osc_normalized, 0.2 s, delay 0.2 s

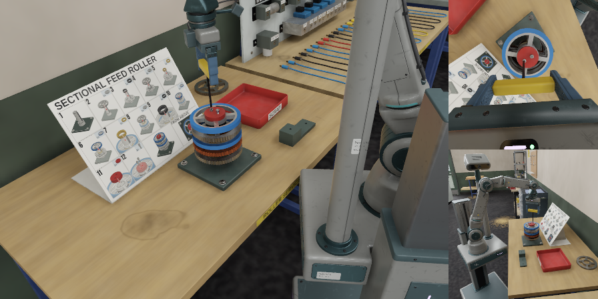R 223 463 289, 0 0 -100, -89 -46 0, 89. Base. Camera -630 281 682, 79 15 -59, 13 -99 -7

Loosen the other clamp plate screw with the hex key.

[0.002, 0.002, -0.027, 0.000, 0.000, 0.000, -0.44, 0.000, 0.000, 0.000]
